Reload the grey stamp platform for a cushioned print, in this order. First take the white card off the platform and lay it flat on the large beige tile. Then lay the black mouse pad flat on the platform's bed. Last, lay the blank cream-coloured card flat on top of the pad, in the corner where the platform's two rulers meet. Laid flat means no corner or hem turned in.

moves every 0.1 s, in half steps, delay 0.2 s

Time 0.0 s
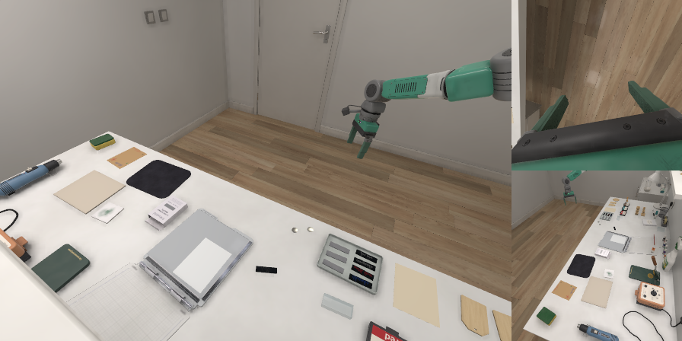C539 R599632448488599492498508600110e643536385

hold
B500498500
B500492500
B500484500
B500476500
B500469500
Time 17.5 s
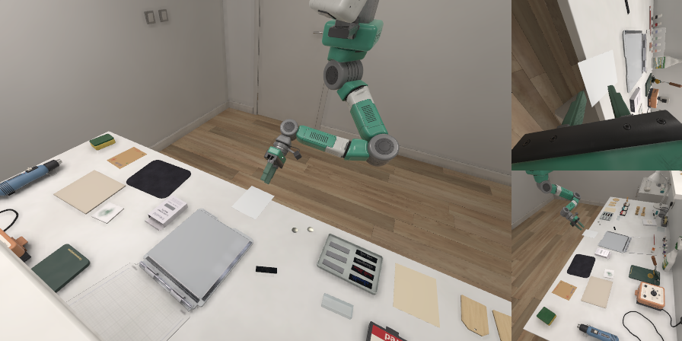C539 R511658426457557430471418452040e617623435

R489540482476500514500
R479528469483500509500
R478516467
R483506472
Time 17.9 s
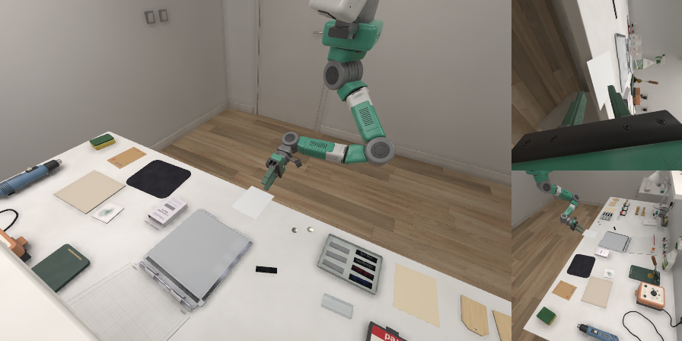C539 R509666423452539421480408467040e617627438

R492502485
R497500494
hold
hold
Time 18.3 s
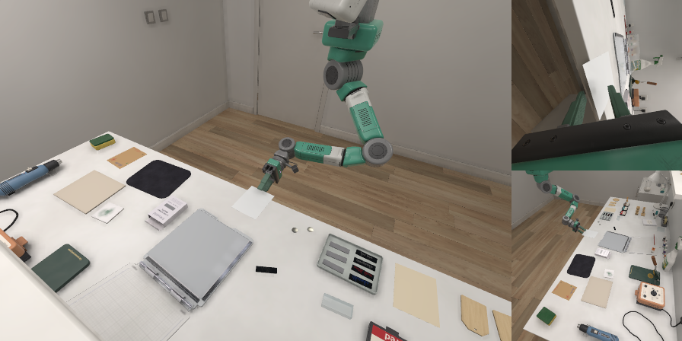C539 R507667419452538421480408468040e615627437

R500500500500500500460
hold
R500500500
hold
hold
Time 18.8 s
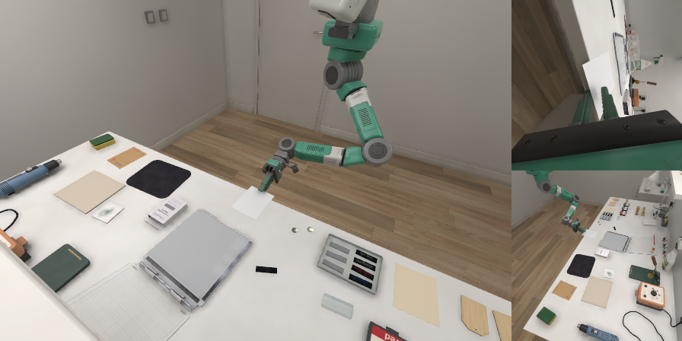C539 R507666419452538421480407468001e615627437

hold
R499488496
R494462489500500500500
R489438480
R484420474
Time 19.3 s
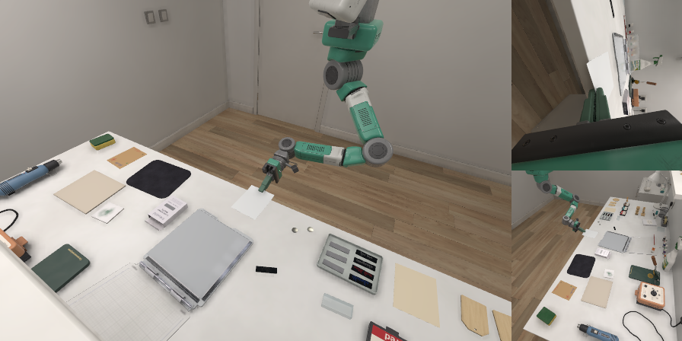C539 R507663418452538421480408468001e615626436

R484418476e492468475
R486426478e490470477
R489434480e491474481
R489444484e492478485
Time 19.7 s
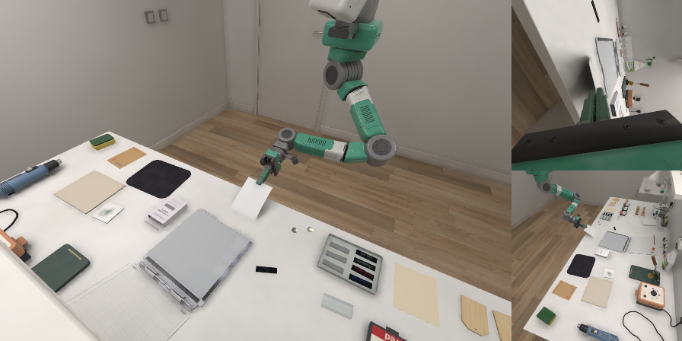C539 R504648414452538421480408468001e614620432

R492460489e494484489
R497482494e497492494
hold
hold
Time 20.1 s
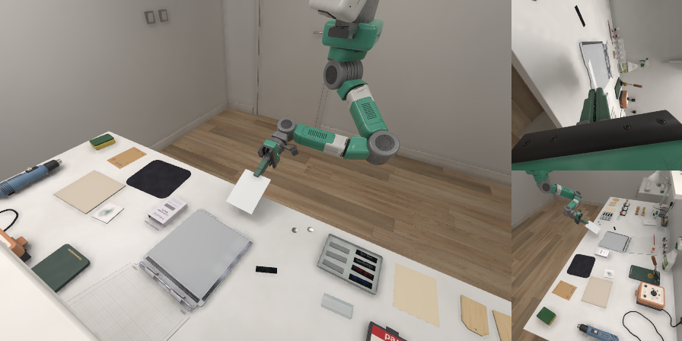C539 R502638411452538421480408468001e612617429

hold
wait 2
B500496500
B500488500
B500478500
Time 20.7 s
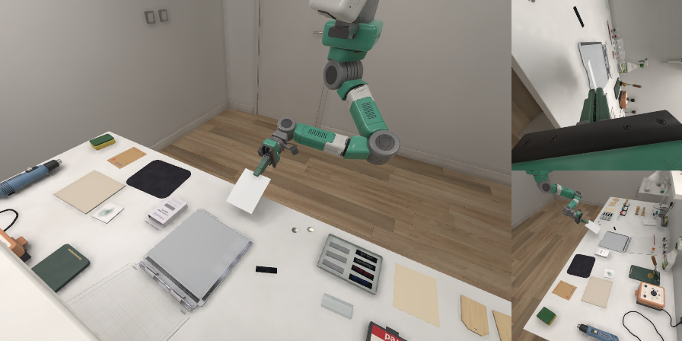C539 R502638411452538421480407468001e612617430

B500468500
B500459500
B500452500
B500445500
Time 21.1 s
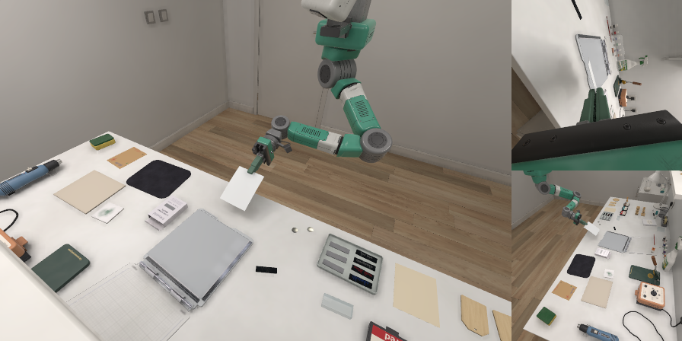C539 R493638416452538421480407468001e601616436

B500440500
B500435501
B500432501
B500432500
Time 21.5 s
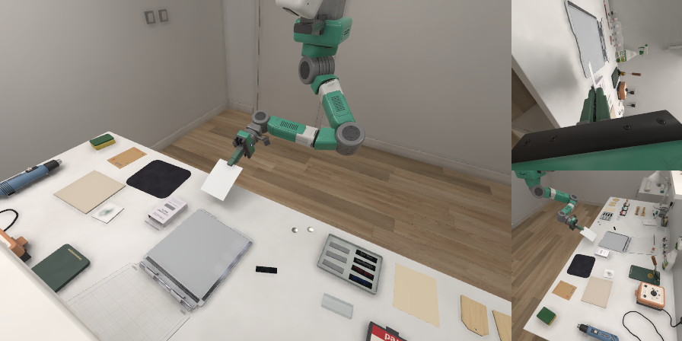C539 R471638427452538421480407468001e578616448

B499433500
B499434500
B500439500
R502500498 B500442500
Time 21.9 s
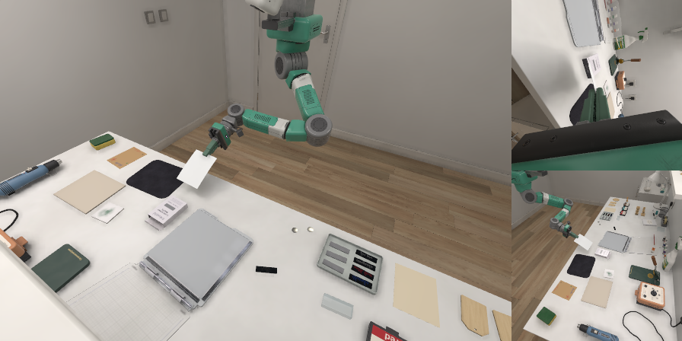C539 R441638444452538421480407468001e552617462

B500448500
B500456500
B500465500
B500474500
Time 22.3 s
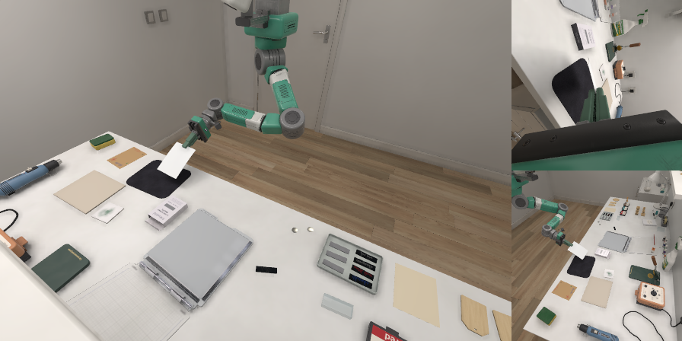C539 R423638454452538421480407468001e531617473

B500483500
B500493500
hold
hold
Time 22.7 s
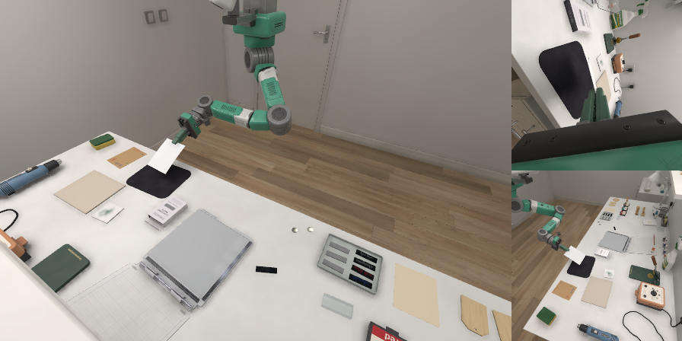C539 R414638458452538421480407468001e524617477

hold
hold
hold
hold
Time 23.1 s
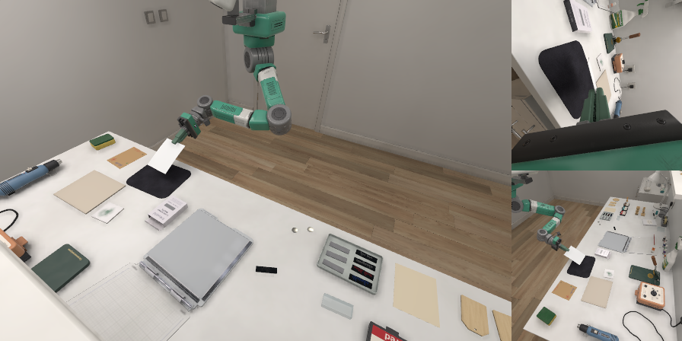C539 R414638458452538421480407468001e525617477

R472500488
R443500475502498500500
R419500464504496499500
R411502462
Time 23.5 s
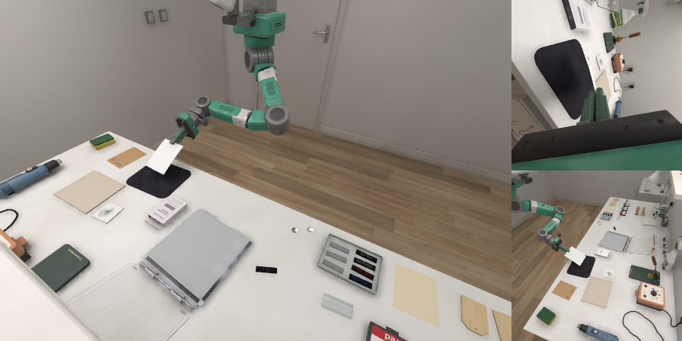C539 R409638455453538421480408467001e519617476

R409502462504498497500e409492486
R407502460504498497500e407486489
R402500459504498499500e406484493
R405500461504498499500e407484499
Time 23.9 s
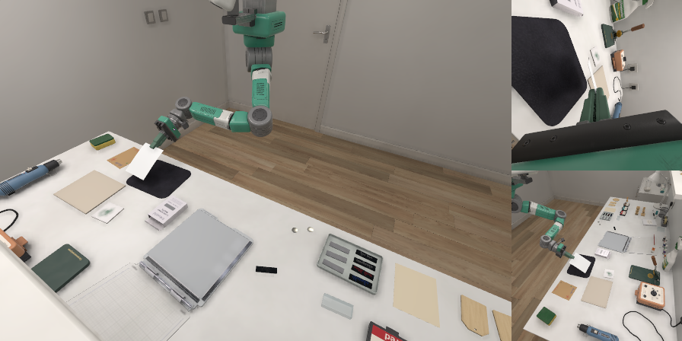C539 R387639446455542421479409464001e500616473

R404500459504498499500e405480503
R404500459504496499500
R404502459
R405506461504498497500
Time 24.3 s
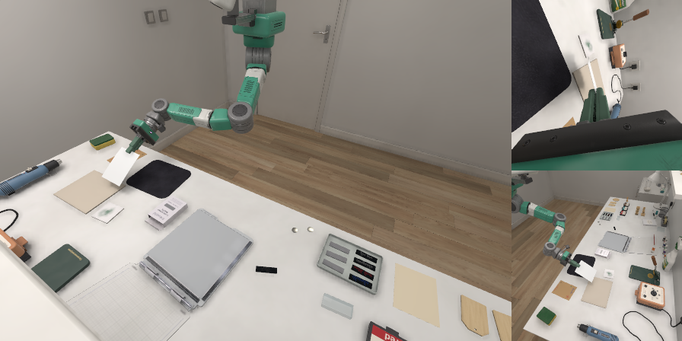C539 R366639437458544421479410461001e480612474

R413520463506498497500
R422536466508498497500
R444554477508498497500
R463566486510500496500
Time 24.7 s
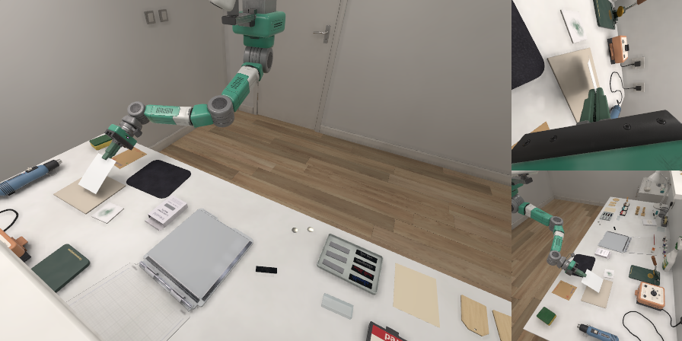C539 R350644430460548422478412457001e460609480

R483566493510500496500e467504523
R493558495508500497500
R498544498506500497500
R500534500506500497500
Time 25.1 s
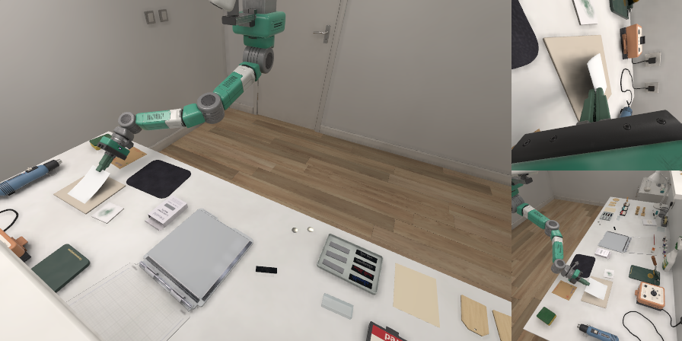C539 R345657428462554425476416452001e451610486

R502518500
hold
hold
hold
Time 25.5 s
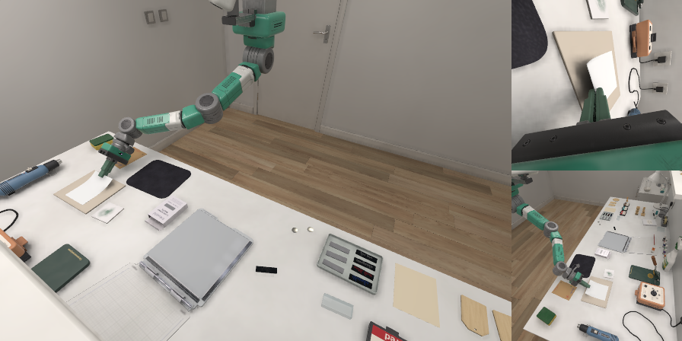C539 R345661428463556426475417450001e450611487

R500500500500500500512
hold
hold
hold
R500500502
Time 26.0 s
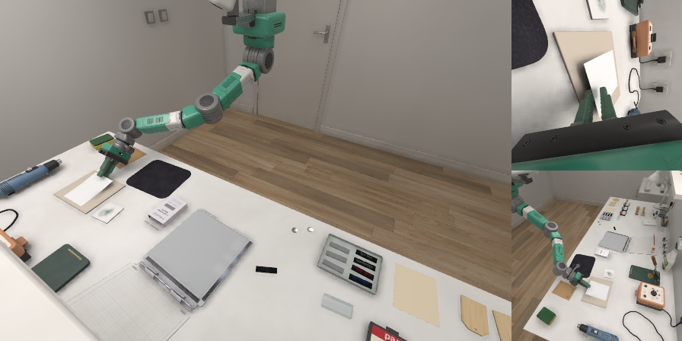C539 R345661428463556426475417450013e450611487

R506500515
R515498530
R521484539508500497500
R518466538517500491500
R512450524522500488500
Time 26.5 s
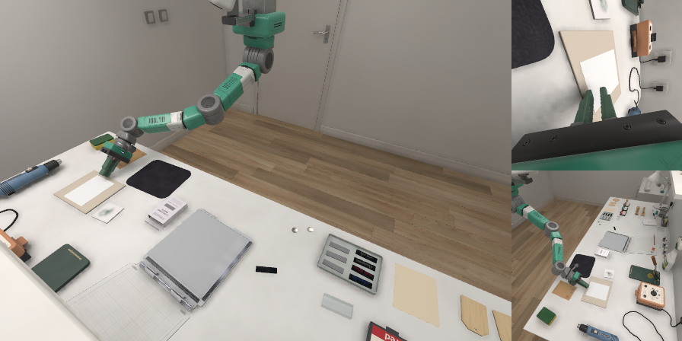C539 R348660433463558427474418448013e454612485

R506446513524500486500
R504448510524500488500
R501454508523500490500
R503472504513500494500
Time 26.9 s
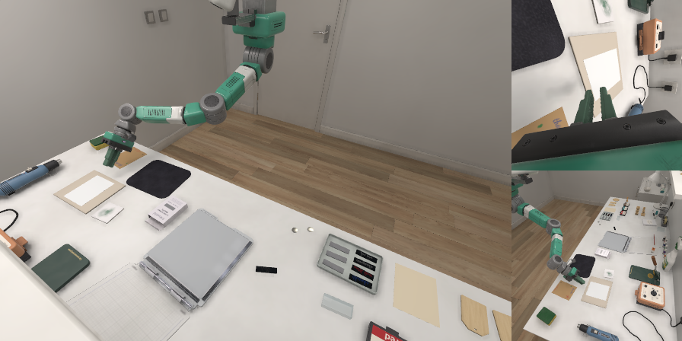C539 R349651437468570436468429437013e454606482

R502492502506500497500
R500500502
hold
R504500499
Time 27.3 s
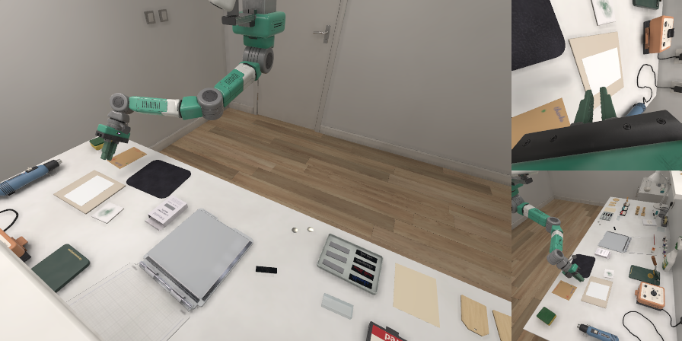C539 R350646438471577443466436431013e453603482

R534500499507498495500e526496484
R568502497517498491500e546498470
R596504491524498488500
R608510493526498488500
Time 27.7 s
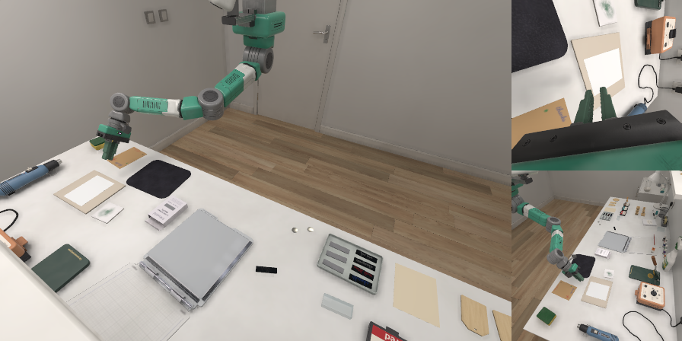C539 R357646438474581447464441428013e458603478

R612516494524496488500
R612522494522496488500
R601532496519498491500
R588542496515498492500e568526493
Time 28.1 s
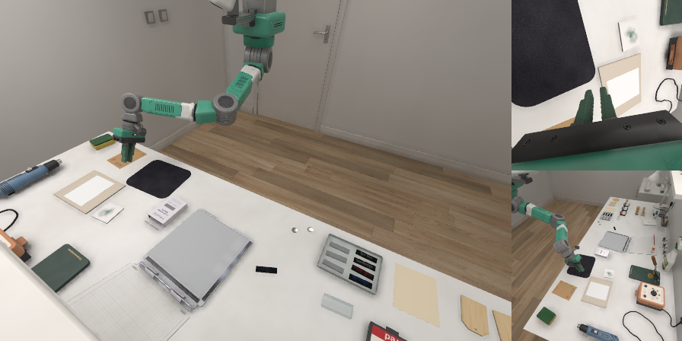C539 R380649437482590461462457418013e475608473

R570548497509498494500e557524499
R552546496
R535540501502500498500
R524532500
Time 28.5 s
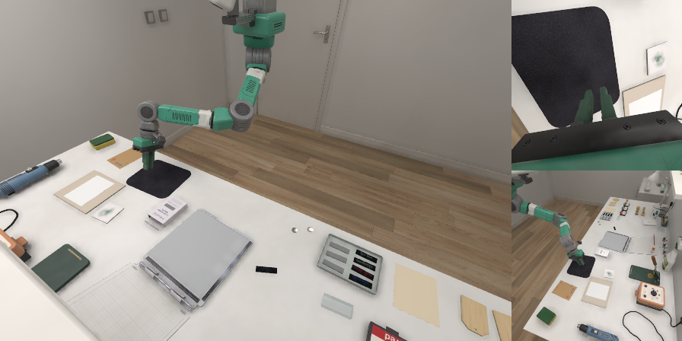C539 R395658436485593467461464415013e488614473

R512516498
R504506499
hold
hold
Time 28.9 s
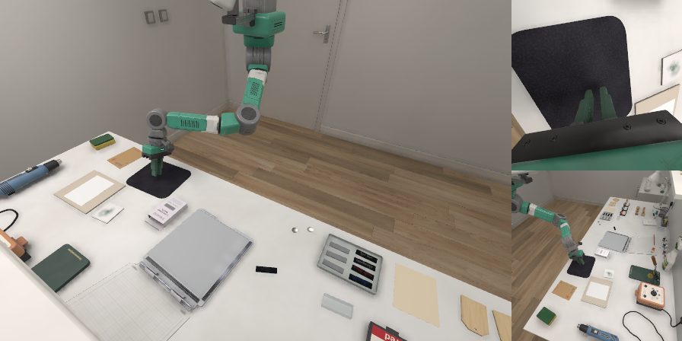C539 R398662436486594468461465415013e491616473

hold
hold
hold
R502498498
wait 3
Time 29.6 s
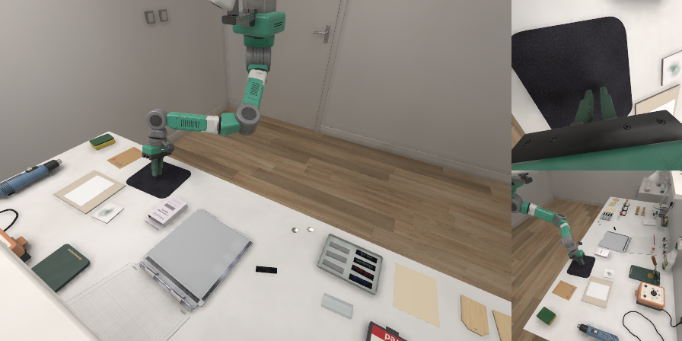C539 R398662435486594468461465415013e491616473

R500502500
R500506500
R500510500
R500510502
R500512500
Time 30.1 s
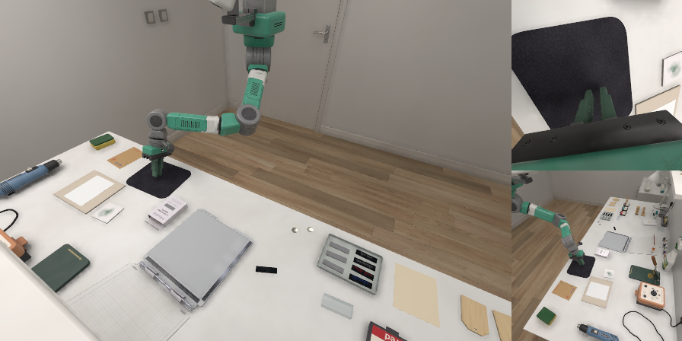C539 R398663435486594468461465415013e491617474

R500512500
R500512500
R500500500
hold
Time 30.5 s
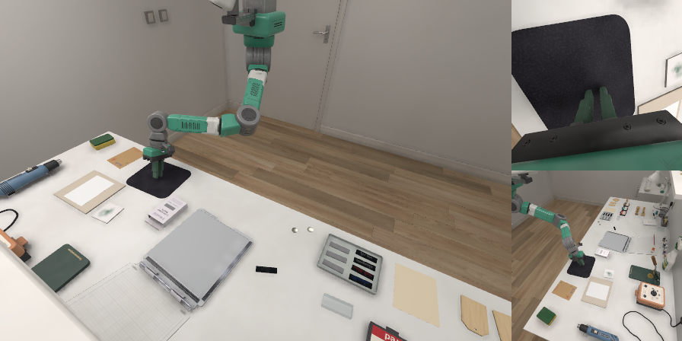C539 R398665435486594468461465415013e491617474

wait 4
R500504500
R503506504
R512506522502500500500
R523506545
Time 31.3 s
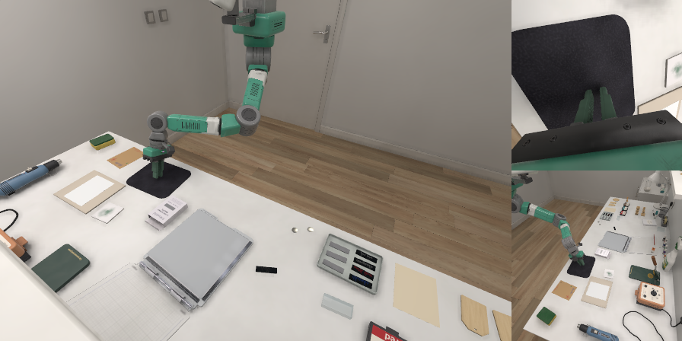C539 R399665435486594468461465415013e491617474

R537506567
R541506578504500499500
R538506573
R530504558e528514510
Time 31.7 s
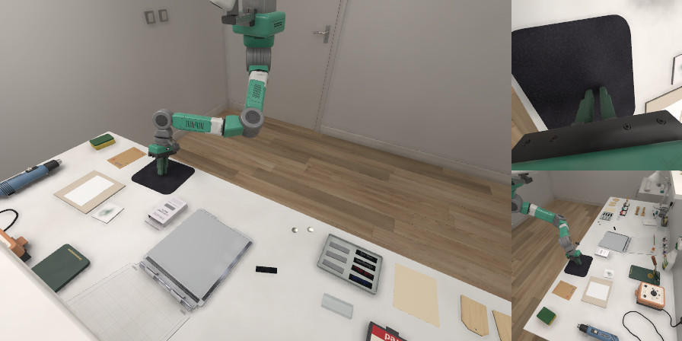C539 R404665445486594468461465415012e498623477

R520498535504500497500
R508490515
R501474504
R498462500
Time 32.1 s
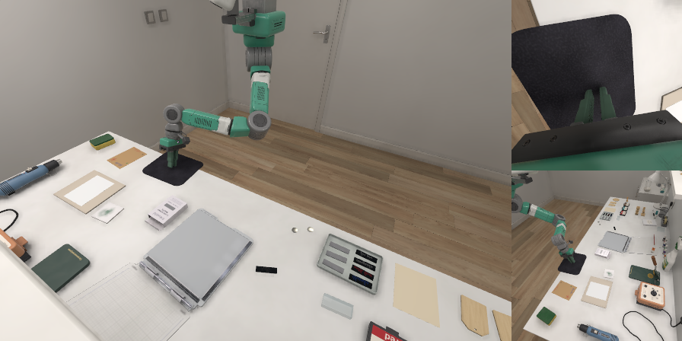C539 R409664455486594470461467414013e502624478

R500474500
hold
hold
R500500500
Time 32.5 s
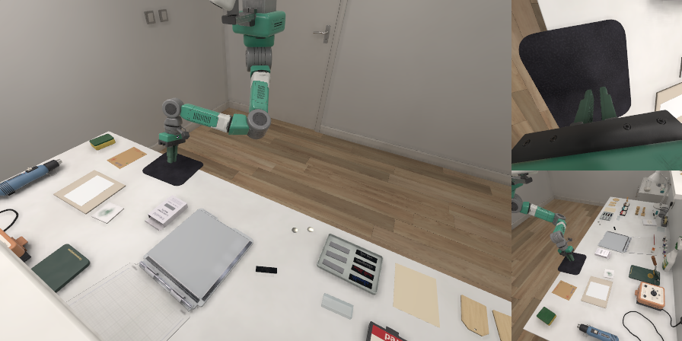C539 R409659455486594470461467414013e501622476

R503500504498500500527
R509498521485500506500
R519496542474500512500
R525494557468500515500
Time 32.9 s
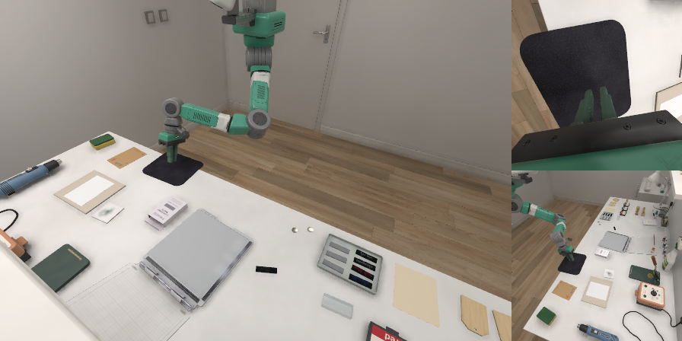C539 R410659456485593466461463416036e503623477

R525494557466500516500
R523494555464500516500
R525494555464500516500e532510513
R525494555466500516500
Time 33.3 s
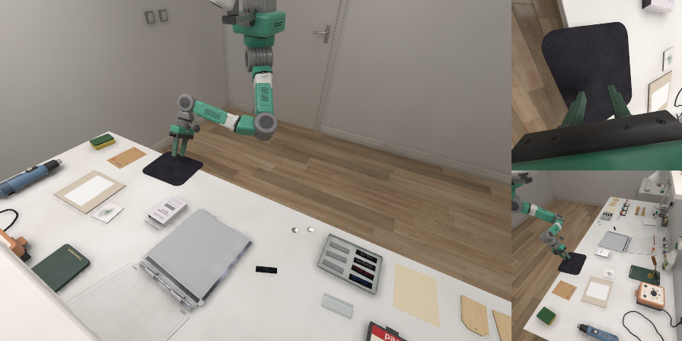C539 R415657468474579444467439428040e513629482

R522498551466500514500
R517508542466500514500
R511522529466500516500
R503538506466500516500
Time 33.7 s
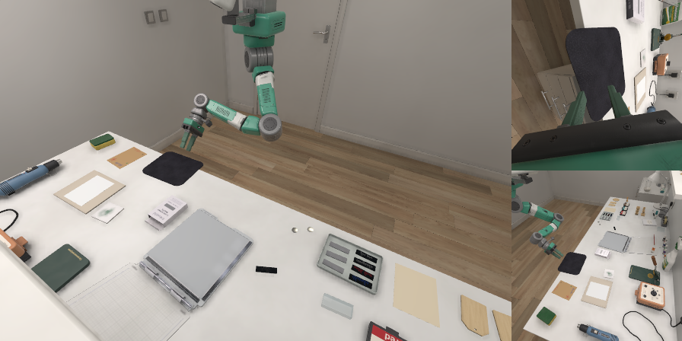C539 R420657479466559427475419447040e517630484

R494546485470500513500
R484536466479500509500
R481518455
R481506456498500500500
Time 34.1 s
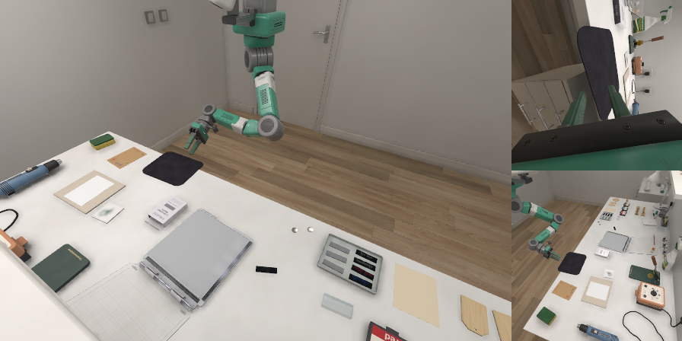C539 R419665478462540417483408464040e516631484

R485502468
R491502483
hold
hold
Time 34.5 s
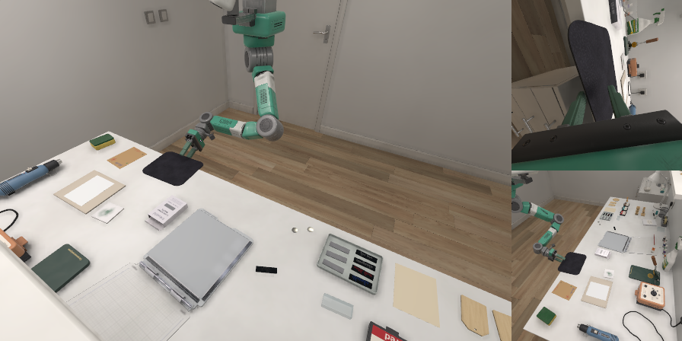C539 R416666470462538416484407466040e516630483

hold
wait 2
R500500502
hold
hold
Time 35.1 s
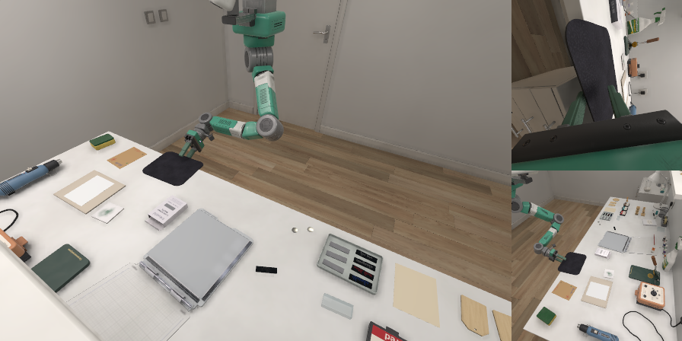C539 R416667470462538416484407466040e516630483

hold
R500500500500500500460
hold
hold
hold
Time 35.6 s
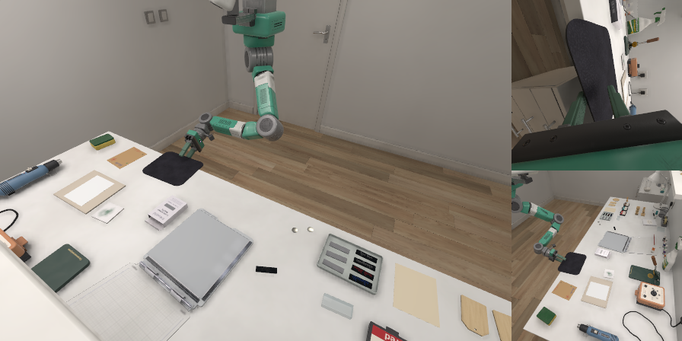C539 R416667470462538416484407466007e516630483

hold
hold
R497484494498500500500
R494454487496500503500
R488426476494500503500
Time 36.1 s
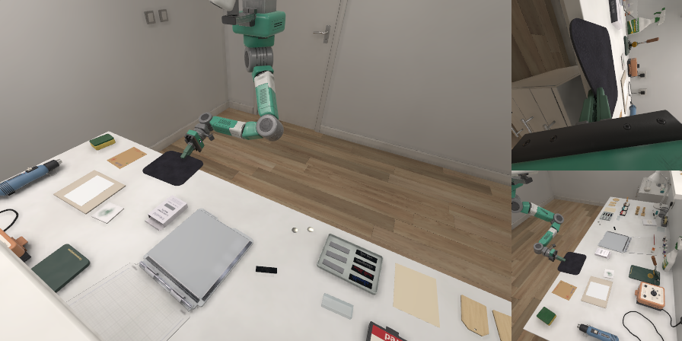C539 R416666470462537416484407466003e516630483

R487406468494500503500e494464475
R484396466492500503500
R484394464492500503500
R486396464492500503500
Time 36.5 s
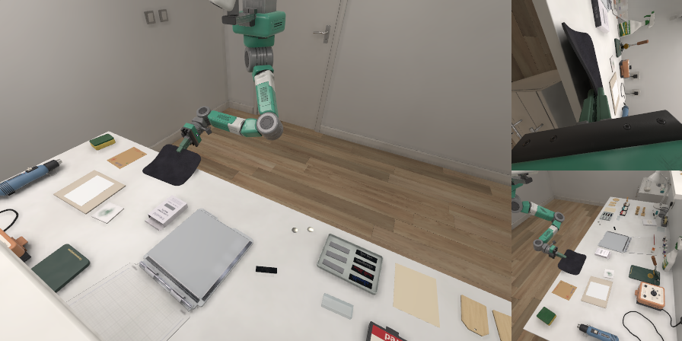C539 R413647464461533414486406470003e515623478

R487396459492500503500
R494406448492502503500e508452476
R505418430492502503500e529448479
R521442414494502503500e549454490
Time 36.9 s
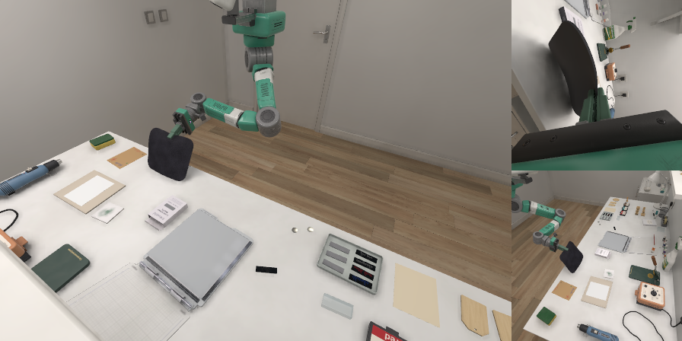C539 R410628457460529413488404473003e514615474

R531466404496504503500e565464502
R537484401e570468507
R541496400498504500500
R540502398498504500500
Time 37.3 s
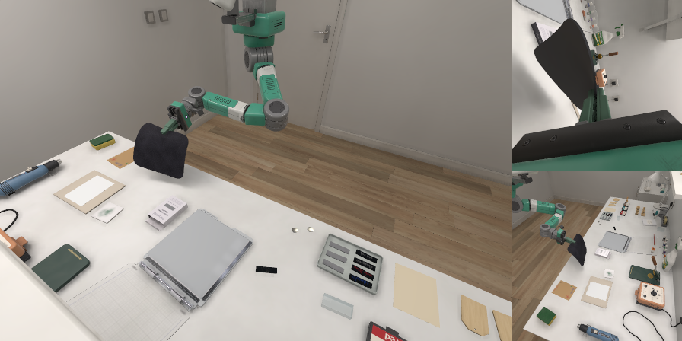C539 R415617438458526413489403476003e526606473

R542504396500506500500
R542502398
R544502398500504500500
R543504400500504500500e525474504
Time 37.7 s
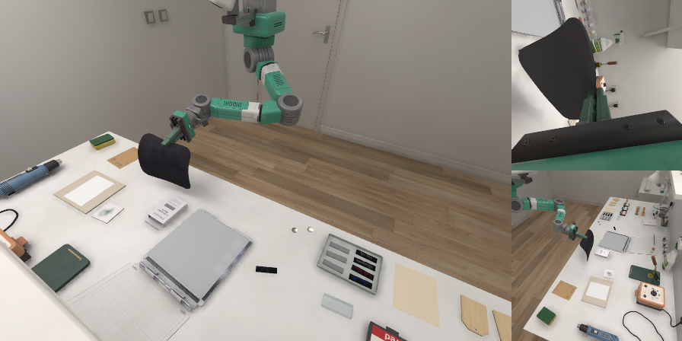C539 R424617413455526415488403477003e536602475

R541504400500504500500e518472501
R540504398500504500500e510474498
R542504398500504500500e503476495
R542504398498504500500e494474491
